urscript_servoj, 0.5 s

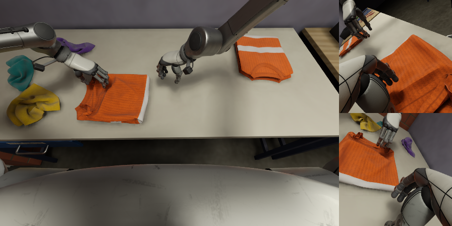R joints 112 39 -138 111 -26 -9 142, 543 0 953, 0 0 -100, 51 86 0, 48, tips 13 19 134, 25 83 135, 6 83 135, -12 84 131. L joints 61 79 -75 105 122 -55 -70, 549 347 908, 1 4 -100, 6 100 4, 67, tips 12 -10 134, 24 -92 135, 6 -94 135, -11 -94 131. Torso joints 752. Base. Head 0 62. Camera 120 2 1431, 46 0 -89, 0 -100 0
servoj([1.9563, 0.6759, -2.4088, 1.9286, -0.4514, -0.1582, 2.4772]) # right
rq_move(136) # right
set_thumb([0.013, 0.019, 0.134]) # right
set_index([0.025, 0.083, 0.135]) # right
set_middle([0.006, 0.083, 0.135]) # right
set_ring([-0.012, 0.084, 0.131]) # right
servoj([1.0675, 1.3719, -1.3025, 1.8248, 2.1259, -0.9598, -1.2227]) # left
rq_move(91) # left
set_thumb([0.012, -0.010, 0.134]) # left
set_index([0.024, -0.092, 0.135]) # left
set_middle([0.006, -0.094, 0.135]) # left
set_ring([-0.011, -0.094, 0.131]) # left
set_torso([0.752])
set_base([0.000, 0.000, 0.0000])
set_head([-0.0017, 1.0829])

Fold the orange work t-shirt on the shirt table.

servoj([1.9572, 0.6761, -2.4096, 1.9302, -0.4515, -0.1595, 2.4774]) # right
set_thumb([0.014, 0.019, 0.134]) # right
set_ring([-0.012, 0.083, 0.131]) # right
servoj([1.0524, 1.4053, -1.3058, 1.8973, 2.1074, -0.9265, -1.1939]) # left
rq_move(102) # left
set_thumb([0.012, -0.013, 0.134]) # left
set_index([0.025, -0.090, 0.135]) # left
set_middle([0.006, -0.092, 0.135]) # left
set_ring([-0.011, -0.090, 0.131]) # left
set_base([0.000, 0.000, -0.0005])
